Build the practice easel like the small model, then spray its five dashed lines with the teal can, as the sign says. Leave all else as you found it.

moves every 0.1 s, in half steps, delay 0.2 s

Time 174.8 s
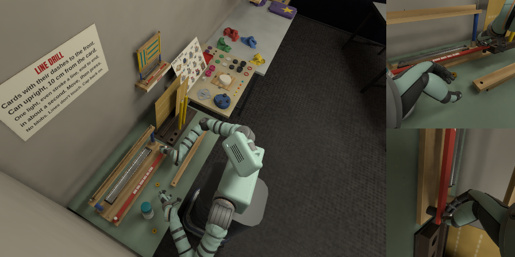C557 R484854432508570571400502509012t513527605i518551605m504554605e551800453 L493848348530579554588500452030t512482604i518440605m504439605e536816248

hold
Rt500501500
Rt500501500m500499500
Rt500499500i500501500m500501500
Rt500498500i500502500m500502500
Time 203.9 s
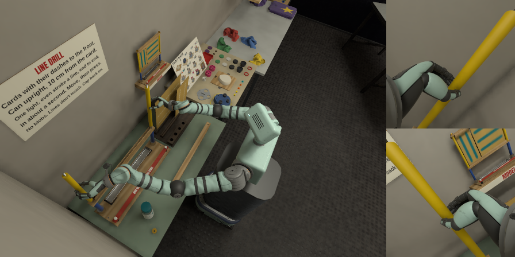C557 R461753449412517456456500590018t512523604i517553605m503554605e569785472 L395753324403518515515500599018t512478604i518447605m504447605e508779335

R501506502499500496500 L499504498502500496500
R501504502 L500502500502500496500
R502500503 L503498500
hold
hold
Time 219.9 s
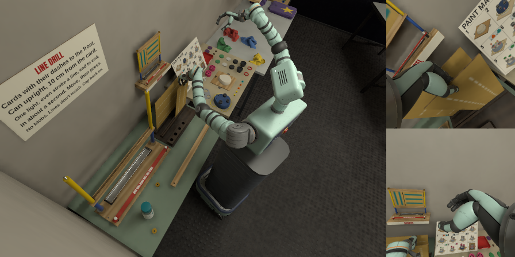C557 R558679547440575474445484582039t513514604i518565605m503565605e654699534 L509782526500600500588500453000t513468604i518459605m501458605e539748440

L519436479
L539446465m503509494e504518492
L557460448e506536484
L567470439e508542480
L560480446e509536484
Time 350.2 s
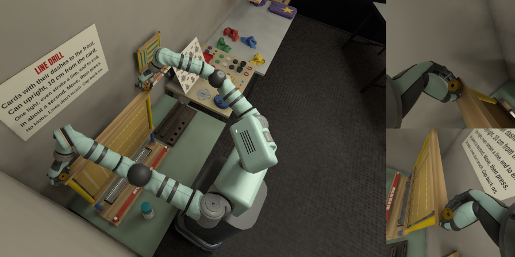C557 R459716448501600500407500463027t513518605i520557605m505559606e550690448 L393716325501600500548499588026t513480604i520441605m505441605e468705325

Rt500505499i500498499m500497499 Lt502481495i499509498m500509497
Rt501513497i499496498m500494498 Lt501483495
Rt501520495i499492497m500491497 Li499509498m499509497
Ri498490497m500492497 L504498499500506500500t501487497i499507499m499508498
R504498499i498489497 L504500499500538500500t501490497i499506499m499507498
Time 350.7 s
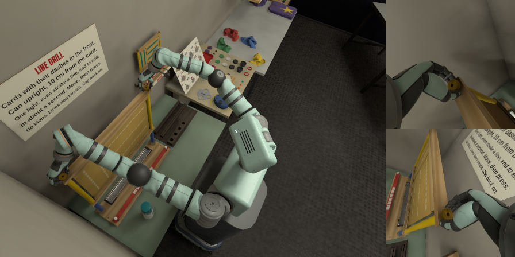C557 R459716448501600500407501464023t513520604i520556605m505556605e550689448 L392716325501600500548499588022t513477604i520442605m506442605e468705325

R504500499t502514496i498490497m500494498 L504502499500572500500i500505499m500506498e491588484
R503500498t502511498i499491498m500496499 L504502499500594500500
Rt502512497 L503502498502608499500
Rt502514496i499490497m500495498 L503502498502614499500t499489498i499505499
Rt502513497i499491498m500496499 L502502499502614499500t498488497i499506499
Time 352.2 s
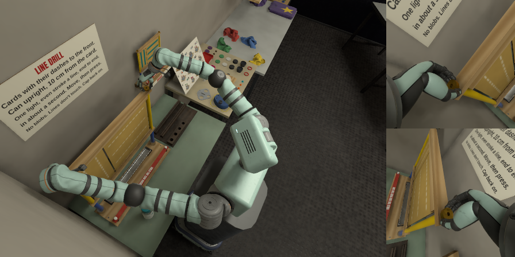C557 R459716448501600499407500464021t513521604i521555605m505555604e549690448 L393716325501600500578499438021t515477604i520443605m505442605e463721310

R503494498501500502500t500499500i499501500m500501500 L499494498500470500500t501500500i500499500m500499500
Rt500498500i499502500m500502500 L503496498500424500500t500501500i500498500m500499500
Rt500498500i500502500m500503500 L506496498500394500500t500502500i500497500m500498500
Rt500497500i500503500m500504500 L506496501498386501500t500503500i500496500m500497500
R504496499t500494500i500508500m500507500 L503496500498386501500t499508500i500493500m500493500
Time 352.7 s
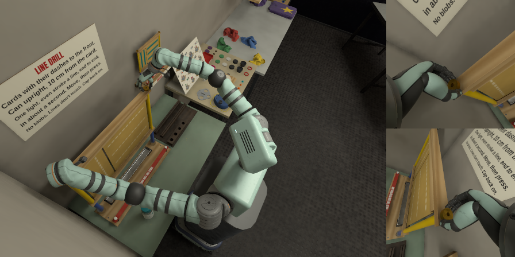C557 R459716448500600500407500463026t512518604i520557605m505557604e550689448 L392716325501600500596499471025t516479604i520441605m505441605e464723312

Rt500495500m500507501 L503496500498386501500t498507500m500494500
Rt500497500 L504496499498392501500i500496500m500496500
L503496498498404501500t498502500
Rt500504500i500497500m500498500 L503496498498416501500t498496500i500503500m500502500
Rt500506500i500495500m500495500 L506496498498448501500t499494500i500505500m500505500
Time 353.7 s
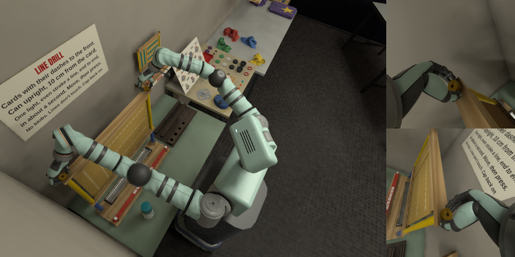C557 R459716448500600500407500463028t512519604i520559605m505560605e550689448 L392716325500600500547500588028t513481604i520441606m505440605e468704325

Rt500498500i500499500m500495500 Lt501485496i499507498m500507497
Rt501505499i500497499m500498499 Lt501485496
Rt501513497i499494498m500495498
Rt502521494i499491497m499493496 L505498497500504500500i499506498m500506498
Re497502495 L505500497500534500500i499506499e494552495
R503500498i499490497m499492497 L506500498500568500500
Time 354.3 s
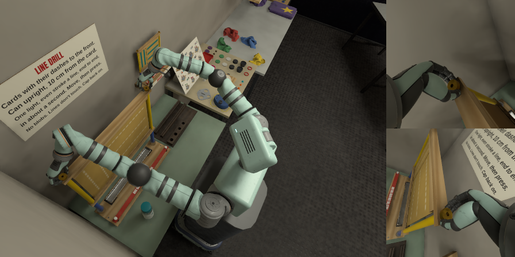C557 R459716448500600500407500463022t512520604i520556605m506555605e550689448 L392716325500600500548500588021t513477604i520444605m505443604e468704325

Ri498489497 L504502499500590500500
L503504498500604500500t496489497m500504499
R502500496 L502502499500612500500t494490497e488548452
L502502499502616499500t491491498i500505499
L500500497502616499500t493494499i500499500
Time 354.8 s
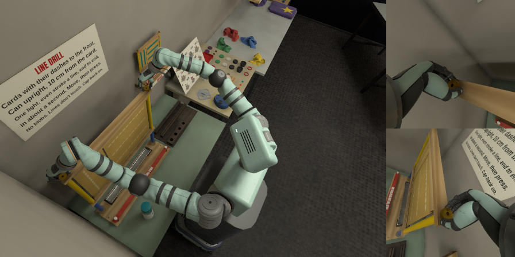C557 R459716448500600500407500463020t512522604i520556605m505554605e550689448 L392716325500600500595500533020t518476604i520445605m505443604e466722321

L499500496500616500500t496494499i500499500
L500500493500598500500t496497499m500501500
L501500492503554500500t495500500i500501500m500500501
Lt492502500i500501500m500498501
L501500494500504500500t490503501
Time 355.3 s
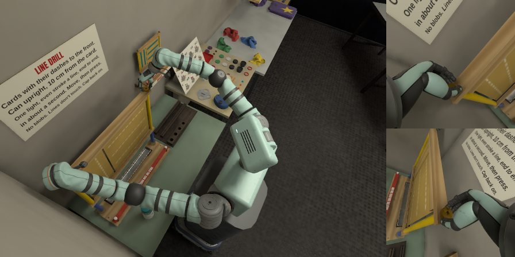C557 R459716448499600500407499463020t513523604i520557606m505554605e550689448 L393716326500600500580500440015t521473603i519444605m505445604e463722311

Rt500517495i498487496 Lt492503501i500501500
Lt492503501
Rt500510498i499492498m500496499 L500498493t493504501i501500500
R503498500t500502500i500499500m500499500 L500496493t493507501i501497500m500496501
R504496502t500499500i500501500m500501500 L501494494t492510501i500493500m500492501
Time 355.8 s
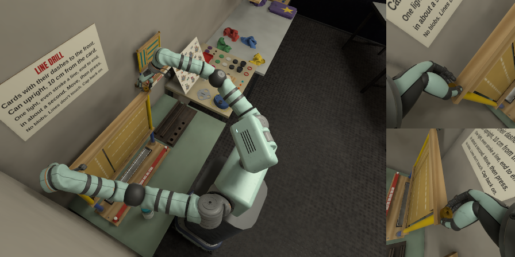C557 R459716448499600500407499463020t513523604i520557606m505554605e550689448 L393716326500600500578500438018t521474604i520443606m505444605e463721310

Rt500499500i500502500m500501500 Lt493511500i500492499m500491500
Rt500499500i500502500m500502500 L505496497500500500500t496508500i500494500
Rt500498500i500503500m500503500 L506496498
Rt500502500i499497500m501499500 Lt499493500i500505500m500505500
R503498498t500507499i499494499m501497499 Lt500493500m500505500
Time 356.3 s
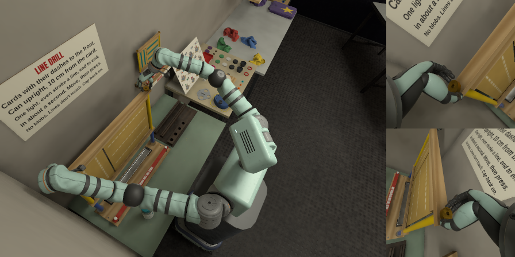C557 R459716448500600500407500463025t513520604i520559606m504556605e550689448 L392716325500600500578500438039t513486604i520435605m505435605e463720310

R503500498502518499500t501511498i499492498m501494498 L504498499
R503502500502562499500 L504500499t500495500i500505500m500505500
R503502500500600500500e531440495 L504500499t500496500i500505500m500505500
R504502499498612501500t502511498 Lt500501500i500505500
R503502498500614500500t503512497m499495499 Lt500501500i500505500m501500500
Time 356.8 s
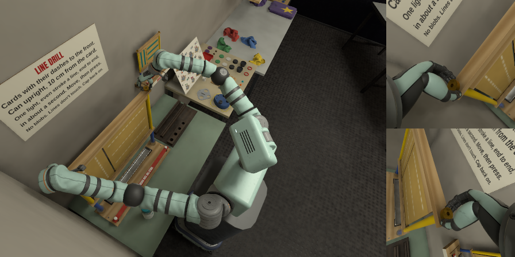C557 R459716449501600501400501494022t512521604i520556605m506555604e553686449 L392716325500600500578500438026t513480605i520441605m505441605e463720310

R502502499501616502500t504512497i499495499 Lt500496499i500501499m500501499
R498502501503616500500t506512497 Lt501487497i499503499m500504498
R500500503502616499500t506510498i499495499e426498398 Lt502480494i499506498m500508497
R501500502503598500500t506509498 Lt502480494i498509498m500509497
R502500499503552500500t507508498i499496499m500496498
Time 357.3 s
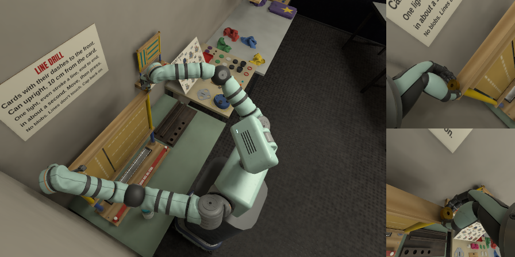C557 R459716449501600499448501585021t510522604i520556605m505555605e549671434 L392716325500600500578500438022t513478604i520444605m505442605e463720310

R503500498502516499500t507506499m500499500 Lt501483495m499510497
Rt506503500i499496499m500501500
hold
R503500498500500500500t505502500
hold
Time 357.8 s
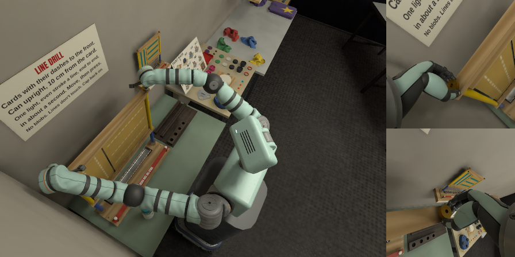C557 R459716449500600501480499598019t511524603i521558605m505553604e540673423 L392716325500600500578500438021t513477604i520444605m505443605e463720310

Rt503501500i499497500 Lt500490498i500505499m500505499
Rt501500500i500499500 Lt500499500i500501500m500501500
Rt500499500i500501500m500501500 Lt500501500i500499500m500499500
Rt500498500i500502500m500502500 Lt500501500i500498500m500498500
Rt500497500i500503500m500503500 Lt500502500i500497500m500498500
Rt501497500i500503500m500503500 Lt500502500i500497500m500497500
Rt501491501i500509500m500510501 Lt500508500i499491500m500492500
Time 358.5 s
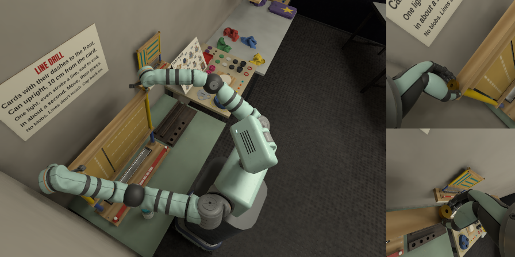C557 R459716449500600501480499598021t510523604i520559605m505554604e540673422 L392716325500600500578500438024t513479605i520443605m505441605e463720309

Rt502491501i500511500m500511501 Lt500509500i499489500m501489500
Ri500511500 Li500489500m501490500
Rt501496500i500508499 Lt500504500i500493499m501493499
Rm500503500 Li500496499
Li500499499
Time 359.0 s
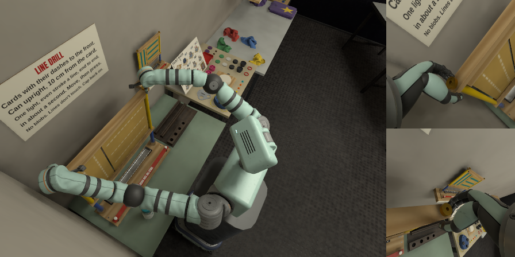C557 R459716448500600501480499598041t512514605i520570605m505565605e539673422 L392716325500600500578500438043t513487605i519432605m505431605e463720310

R506486501i500498500 L507484503m500500501
R506460501i500494501 L507458503i500501500m500504501
R518448490503496498500 L519446506502502506500i500503501m500505501
R539460472511486495500 L543456516505506518500i500504501
R560488468516480491500 L564470526508510526500
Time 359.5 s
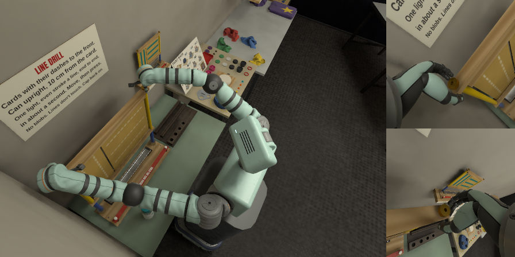C557 R458713449500600500480500598045t512512604i520571605m505568605e539673422 L392713325500600500578500438047t513489605i520429604m506428605e463717310

R571526480518478490500 L574482529511512529500
R568556499516480489500 L576490532511512529500e526562548
R558576516513482491500 L575494533509512530500
R547586528511486492500 L573500534509512530500
R540588533509490491500 L574508539511512529500e530576511
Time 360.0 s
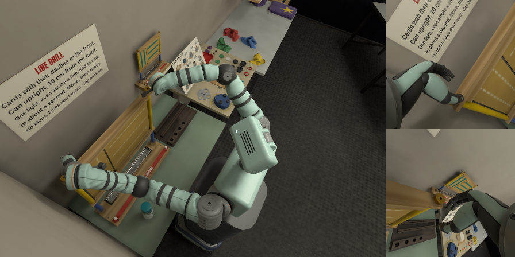C557 R473715444507599515463488592043t512512604i520568605m505568605e553661426 L407706332477597509570523432043t513489605i520433605m506432605e468729322

R539588534507490493500 L578516545510512528500e524590476
R539588534507490495500 L582528550508512526500e527598454
R540586533508490497500e503548554 L581538556509510523500e532596448
R540588533508490497500e503556557 L577546561508510519500e539588455
R538588537507490495500e503558549 L570554566506508515500e545578459
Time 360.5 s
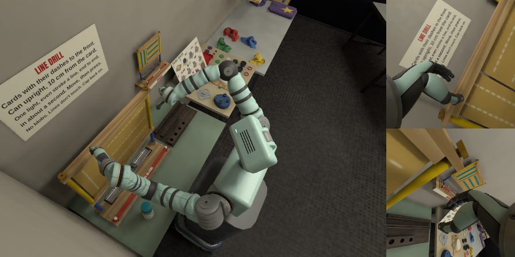C557 R484740453510596525452483586043t512512604i520567605m505568605e556665436 L426709344452585520553547429043t513489605i520433605m506432605e476751322

R538588540507492495500e504564548 L563560566505508511500e543568453
R538590537508492494500e504564544 L560564565504506509500e546562461
R537588535509490496500e509570545 L556564563505506507500e542550459
R537586535508490497500e511572541 L555564561503506505500e542544463
R537586535508490497500e514572537 L555566561503504508500e550542477
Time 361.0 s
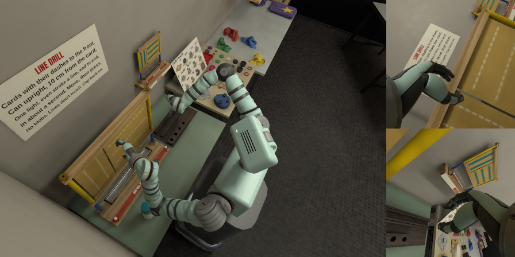C557 R494765463512594533443479580043t512512604i520567605m505568605e557682450 L444724361441576527541557429043t513489605i520433605m506432605e487771310

R539586534507490495500e517578535 L553562558503504508500e548538486
R540588536507490495500e517576527 L548554552502504506500e531526481
R538588537509490496500e520580525 L536540538502504503500e517514483
R536588534509490496500e518576519 L517518517
R536584534508490497500e515570511
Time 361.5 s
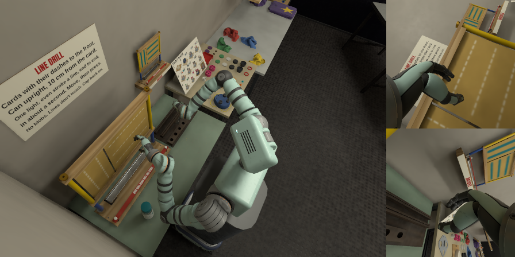C557 R504790474513590541435476572043t512512604i520567605m505568605e562702460 L457741378437571531535562430043t513489605i520433605m506432605e499782304

R535582532508490497500e522572511
R527564525506494498500e519562506
R515528511e508530501
R504504499500498500500 L502498496
hold
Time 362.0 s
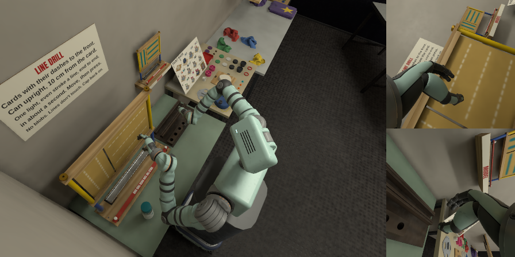C557 R513813484512587548429474565043t512512604i520567605m505568605e567721464 L459744380437571532534562429043t513489605i520433605m506432605e500783303

hold
hold
hold
R499494498 L499496498
L496496498
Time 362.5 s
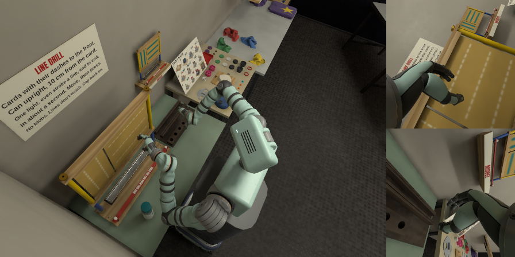C557 R513814484512587548428474564043t512512604i520567605m505568605e567722464 L459744380437571532534562429043t513489605i520433605m506432605e500783303

hold
L500498497
hold
hold
B498501504
B495503515
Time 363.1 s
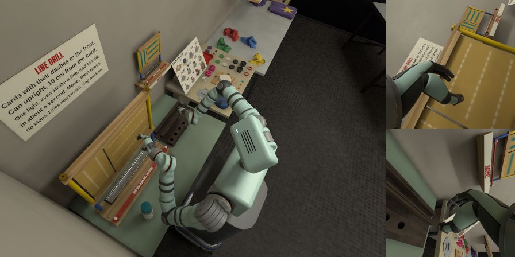C557 R513813484512587548428474564043t512512604i520567605m505568605e567722464 L459744380437571532534562429043t513489605i520433605m506432605e500782303

B490505529
B485506541
B481508552
B478510561
B475510568
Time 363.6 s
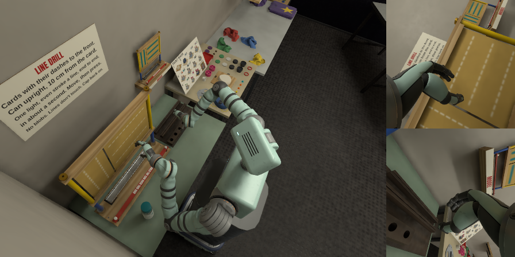C557 R504814475508587549423474558043t512512604i520567605m505568605e560722459 L458744368435571527540562432043t513489605i520433605m506432605e506782293

B474511572
B474511573
B474511572
B475510568
B478509561
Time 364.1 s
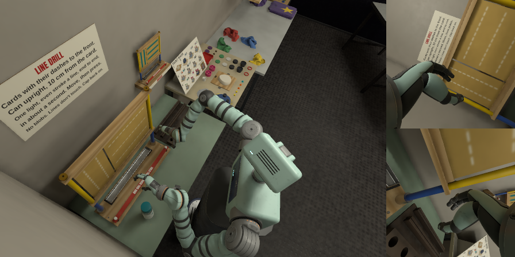C557 R482813441495587550411474537043t512512604i520567605m505568605e539722440 L465744325430571510556562445043t513489605i520433605m506432605e530782266

B481508553
B485507543
B489505530
B494503516
hold
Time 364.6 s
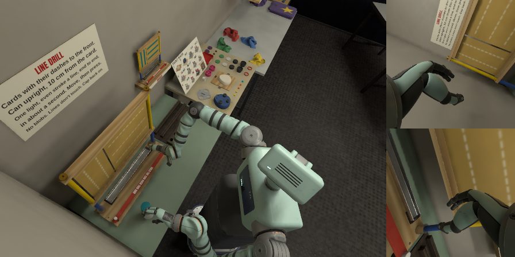C557 R470813408484587548405474516043t512512604i520567605m505568605e526722420 L479744292430571494566562459043t513489605i520433605m506432605e555782248

hold
hold
hold
hold
hold
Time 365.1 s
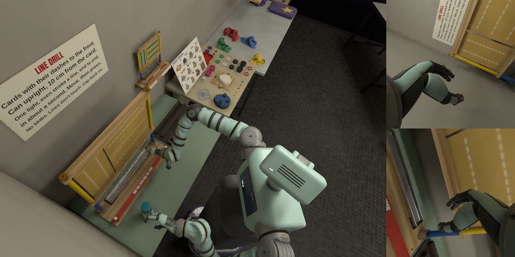C557 R468814404483587547404474513043t512512604i520567605m505568605e525722418 L480744288430571492568562460043t513489605i520433605m506432605e558782246

hold
hold
hold
hold
R502504499e517530520 L502504499e502512510
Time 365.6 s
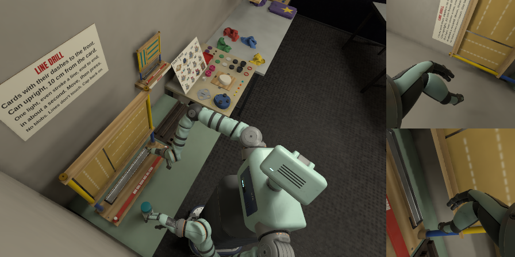C557 R469813404483587547404474513043t512512604i520567605m505568605e525722418 L481744288430571492568562460043t513489605i520433605m506432605e558782246

R503518498e534568542 L504518499e508530521
R504534502e543594543 L504534499e508546526
R504544502e542606536 L503544500e509554523
R503550500e541608527 L502552499e511556519
R500546500e534596520 L502546499e505552518
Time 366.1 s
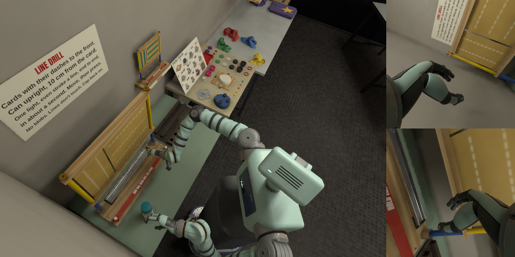C557 R469818404484587547404474514043t512512604i520567605m505568605e531734424 L481748288430571492568562460043t513489605i520433605m506432605e560788250

R502540499e530586515 L500540497e501548519
R502536499e528582512 L500536497e498546518
R502534499e529582509 L503536498e498546518
R503536498e532590507 L504536499e499546520
R503528498e537594504 L504528499e494544526
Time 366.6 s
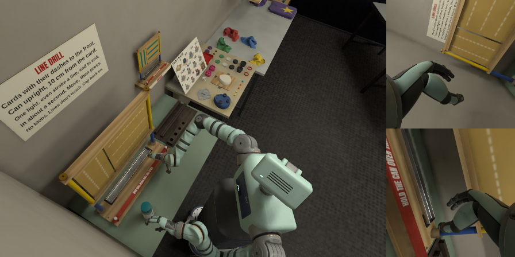C557 R469832404484587547404474514043t512512604i520567605m505568605e540761430 L481762288430571492568562460043t513489605i520433605m506432605e562803255

R502514499e537586501 L503514498e491532529
Re531558495 Le494514519
R502494499
L503496498
hold
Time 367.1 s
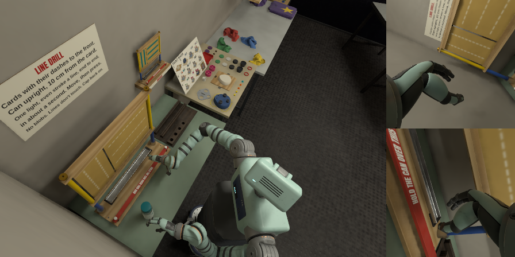C557 R469838404484587547404475513043t512512604i520567605m505568605e549783431 L481769288430571492568562460043t513489605i520433605m506432605e561812261

R502500499
R493496490498502501500t500494500i500505500m500505500 L499508498506500498500t500505500i500495500m500495500
R479490471496506501500t500489500i500510500m500510500 L496528501519502492500t500511500i500489500m500489500e512506479
R467482450493510500500t501484500i500515500m500515500 L492542503529504485500t500516500i500487500m500484500e515506465
R456474431490514500500t501485500m500514500 L490546502533504484500t500518499i500485500m500482500e515506462
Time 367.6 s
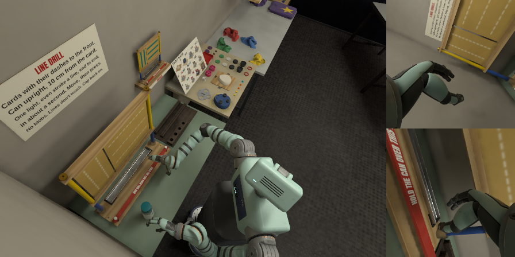C557 R468838404483587546404474514044t512511604i520568606m505568605e549783430 L481769288430571493568562462044t513489605i520432605m506432605e562812261

R455470419488518501500i500507500 L491544501531504485500i500489499e515504462
R462466414487520502500i500504500 L491544501531504485500i500494499e515502462
R470462411484522501500t500499500 L492542503531504485500i500497499e515500462
R479462410484524501500 L493540505531504485500e512500462
R490460412484524501500 L493540505531504485500e513500469
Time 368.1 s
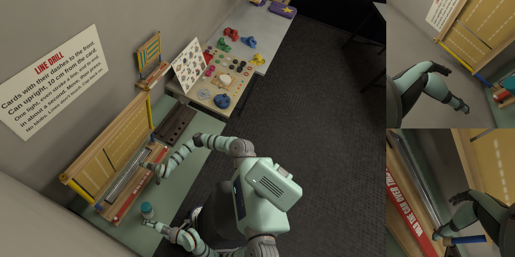C557 R457832385489591539408476530079t513493604i520584606m505585605e537788413 L478782290441579517576561477081t512509604i520415606m506411606e566814251

R500458412482526503500 L492540503531504485500e515502482
R507458412482528503500 L492540503531504485500
R514460415484528501500 L492540503531504485500
R516460415483526500500 L492540506531504485500
R518458414482526503500 L492540506531504485500
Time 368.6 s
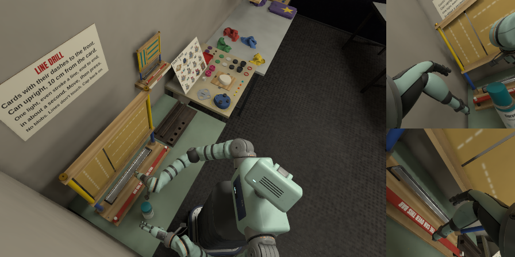C557 R454821360496597525419483556079t513493604i520585606m505585605e529791387 L476794292454578543584554492081t512510603i520411604m506411606e570814245

R522460413482526503500 L492540506530504484500
R524462412484526501500e500476412 L492540506530504484500
R526468416486524500500e494466429 L492540506531504485500
R527478420486522500500e496466442 L492540506531502485500
R523496435487516502500e495472462 L493542507531502485500
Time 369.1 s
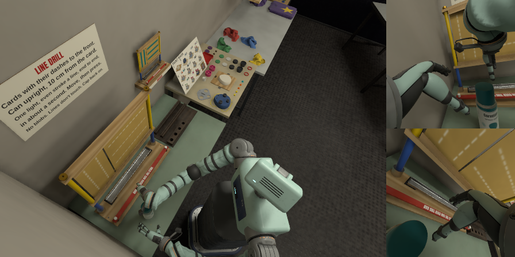C557 R459811335500600509436493576079t513493604i520585606m505585605e529788361 L473805294467567566591542503081t512510603i520411604m506411606e573815244

R513520466494508502500e493484493 L493542507531504485500
R508528490497504500500e491494509 L491542509530504484500
R503516500497502500500 L492544510529504485500
L491544509530504487500
R502496503 L490544507531502485500
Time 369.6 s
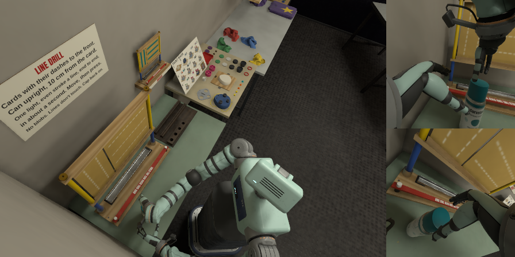C557 R464813320500600501446499584079t513493604i520585606m505585605e528783353 L471817296478548585596526510081t512510603i520411604m506411606e572814242

L493546507530502484500
L492546510530504484500e479498529
L491548519530504487500e472496537
L490548534526502489500
L490542546518500490500
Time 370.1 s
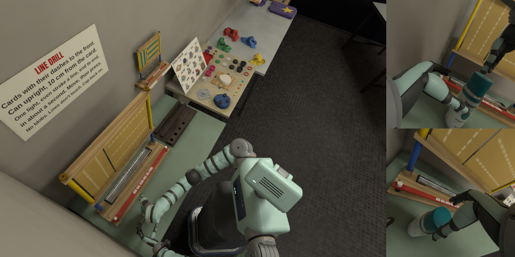C557 R464813321500600500446500584079t513493604i520585606m505585605e528783354 L468830299486524596599508512081t512510603i520411604m506411606e568814246

L494528548508500494500
L499514537
L501502519
hold
hold
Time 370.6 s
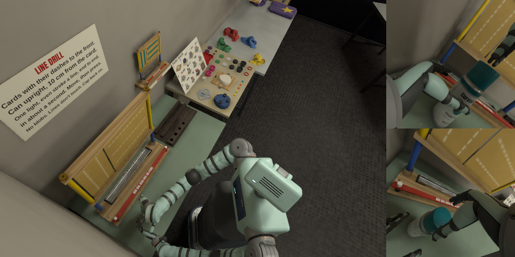C557 R464813321500600500446500584079t513493604i520585606m505585605e528783354 L466840309489510599599500511081t512510603i520411604m506411606e562813258

hold
hold
hold
R503498505 L502496503
hold
hold
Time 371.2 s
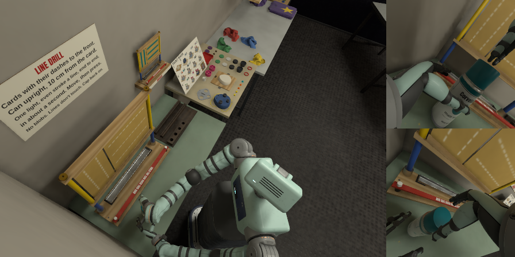C557 R464813321500600500446500584079t513493604i520585606m505585605e528783354 L466840309488510599599500512081t512510603i520411604m506411606e562812258

hold
hold
hold
Li499500500m499500500
Li498500500m498500500
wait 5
Ri500501500
Rt500499499i499501499m500501500
Rt500498499i498503499m500502500
Rt500497499i498504499m499503500
Rt500497499m498504500
Ri499503499
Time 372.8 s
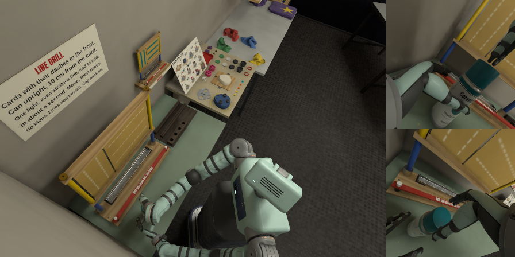C557 R464813321500600500446500584080t513493604i519585606m505586605e528783354 L466840310488510599599500512081t512510603i518411604m504411606e562813258

hold
Rt500499500
hold
hold
R503512500t500505501i500499500m500499500e494496509
R504526499t500511503i500496502m500497501e490494517
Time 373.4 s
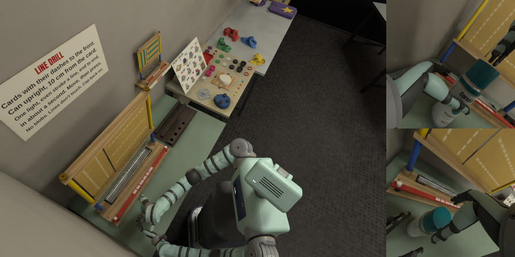C557 R464813321500600500446500584080t513489603i518589604m503590605e528783354 L466840310488510599599500512081t512510603i518411604m504411606e562813258

R504530502t500502500i500498500m500498500e490492517
R502530503t499500500i500498501m500497500e490490514
R503526500t500497499e492494510
R503522500t500503500i500500499m500498500e496498505
R503512500t500506500i500498500m500495500e498498501
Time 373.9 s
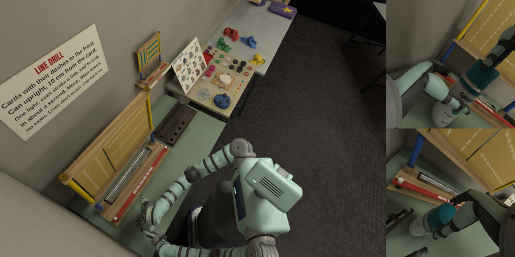C557 R464820321500600500446500584079t513494604i518585606m503587605e526782357 L466840310488510599599500512081t512510603i518411604m504411606e562812259

Ri500497500e500498500
Rt500505500i500495500m500495500
Rt500505500m500495500
Rt500506500i500496500m500495500
Rt500506500i500496500m500495500
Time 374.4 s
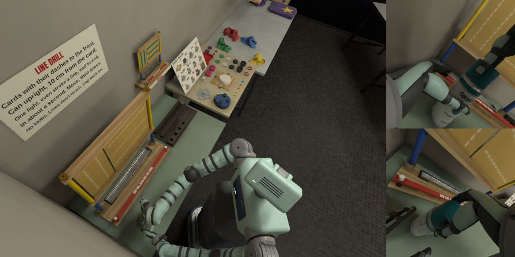C557 R464824321500600500446500584070t513499604i518582606m503582605e526782358 L466840310488510599599500512081t512510603i518411604m504411606e562813258

Rt500505500i500496500m500495500
Rt500505500i500496500m500495500
Rt500505500i500496500m500495500
Rt500501500i500496500m500495500
Rt500499500i500496500m501500500
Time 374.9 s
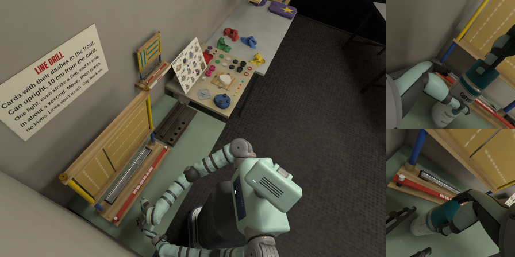C557 R464824321500600500446500584056t513507604i517575606m503575605e526782358 L466840310488510599599500512081t512510603i518411604m504411606e562813258

Rt500506500i500497500m500498500
Rt501521498i500490500m500495499
Rt502533493i500482498m500490498
Rt502534492i500480498m500488498
R502496503500496500500i499478497m500487498
R502496503500482500500m500486498
R503496500500466500500
